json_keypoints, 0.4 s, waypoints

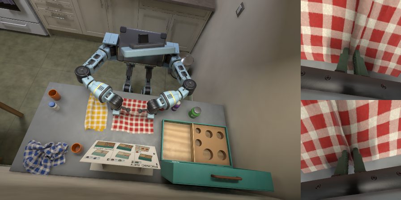R 579 -127 13, 0 0 -100, 100 -3 0, 13. L 581 118 13, 0 0 -100, -100 2 0, 13. Base. Camera 973 3 1111, -44 10 -90, -6 99 13
{"right": {"points": [579.0, -126.6, 133.1, 562.8, -126.4, 13.1, 595.3, -127.3, 13.1]}, "left": {"points": [580.7, 118.4, 133.1, 564.1, 118.3, 13.1, 597.3, 117.7, 13.1]}, "base": [0.0, 0.0, 0.000]}

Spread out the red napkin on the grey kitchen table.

{"right": {"points": [580.6, -127.7, 130.1, 569.7, -127.4, 10.2, 589.7, -127.9, 10.1]}, "left": {"points": [581.7, 118.5, 130.1, 567.6, 118.4, 10.3, 593.7, 117.9, 10.0]}, "base": [0.0, -0.2, 0.000]}
